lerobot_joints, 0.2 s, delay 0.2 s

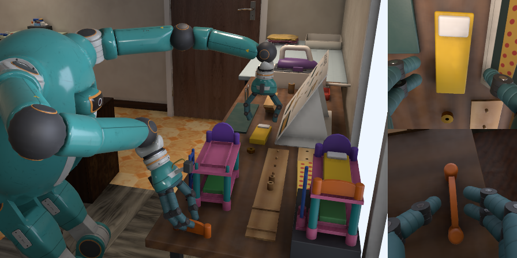R joints 87 81 -81 131 -137 77 9, 492 -292 36, 51 -21 -84, -30 -95 5, 26, tips 0 -22 146, 12 21 147, -12 21 146. L joints 110 50 -96 41 -70 80 0, 673 315 78, 0 0 -100, 98 -22 0, 74, tips 0 46 146, 12 -45 146, -12 -45 146. Torso joints 411. Base. Camera 611 -1115 599, -12 92 -37, 99 13 -1
{"right_j1.pos": 86.7, "right_j2.pos": 80.6, "right_j3.pos": -81.3, "right_j4.pos": 130.6, "right_j5.pos": -137.0, "right_j6.pos": 77.3, "right_j7.pos": 8.8, "right_grip.pos": 21, "right_thumb_x.pos": 0.0, "right_thumb_y.pos": -22.2, "right_thumb_z.pos": 145.6, "right_index_x.pos": 11.5, "right_index_y.pos": 20.8, "right_index_z.pos": 146.6, "right_middle_x.pos": -11.5, "right_middle_y.pos": 21.2, "right_middle_z.pos": 146.4, "left_j1.pos": 109.8, "left_j2.pos": 49.9, "left_j3.pos": -96.2, "left_j4.pos": 40.8, "left_j5.pos": -70.2, "left_j6.pos": 80.2, "left_j7.pos": -0.4, "left_grip.pos": 58, "left_thumb_x.pos": 0.0, "left_thumb_y.pos": 46.0, "left_thumb_z.pos": 145.5, "left_index_x.pos": 11.5, "left_index_y.pos": -44.8, "left_index_z.pos": 146.5, "left_middle_x.pos": -11.5, "left_middle_y.pos": -44.8, "left_middle_z.pos": 146.3, "t1.pos": 411.2, "forward.pos": 0.0, "left.pos": 0.0, "turn_left.pos": 0.0}

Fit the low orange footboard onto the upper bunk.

{"right_j1.pos": 85.7, "right_j2.pos": 80.0, "right_j3.pos": -81.6, "right_j4.pos": 129.8, "right_j5.pos": -138.3, "right_j6.pos": 76.6, "right_j7.pos": 9.1, "right_grip.pos": 16, "right_thumb_x.pos": 0.0, "right_thumb_y.pos": -18.2, "right_thumb_z.pos": 145.6, "right_index_x.pos": 11.5, "right_index_y.pos": 16.8, "right_index_z.pos": 146.6, "right_middle_x.pos": -11.5, "right_middle_y.pos": 17.2, "right_middle_z.pos": 146.3, "left_j1.pos": 109.8, "left_j2.pos": 49.9, "left_j3.pos": -96.2, "left_j4.pos": 40.8, "left_j5.pos": -70.2, "left_j6.pos": 80.2, "left_j7.pos": -0.4, "left_grip.pos": 59, "left_thumb_x.pos": 0.0, "left_thumb_y.pos": 46.0, "left_thumb_z.pos": 145.5, "left_index_x.pos": 11.5, "left_index_y.pos": -45.2, "left_index_z.pos": 146.5, "left_middle_x.pos": -11.5, "left_middle_y.pos": -45.1, "left_middle_z.pos": 146.3, "t1.pos": 411.2, "forward.pos": 0.1, "left.pos": 0.0, "turn_left.pos": 0.0}
